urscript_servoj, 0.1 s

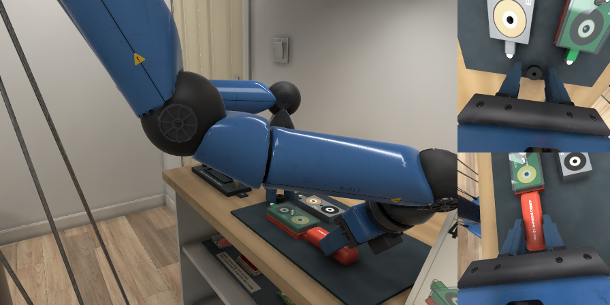R joints 22 20 61 36 -101 62, 493 -244 30, -8 66 -75, 99 12 0, 33. L joints -28 23 64 0 -88 125, 514 -16 23, -1 0 -100, -99 -12 1, 42. Torso joints 810. Base. Camera 123 -668 364, 36 88 -30, 92 -38 -2
servoj([0.3873, 0.3465, 1.0582, 0.6361, -1.7672, 1.0786]) # right
rq_move(165) # right
servoj([-0.4902, 0.4061, 1.1252, -0.0002, -1.5377, 2.1766]) # left
rq_move(142) # left
set_torso([0.810])
set_base([0.000, 0.000, 0.0000])

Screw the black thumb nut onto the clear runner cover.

rq_move(255) # right
servoj([-0.4908, 0.4043, 1.1216, -0.0001, -1.5298, 2.1771]) # left
rq_move(161) # left
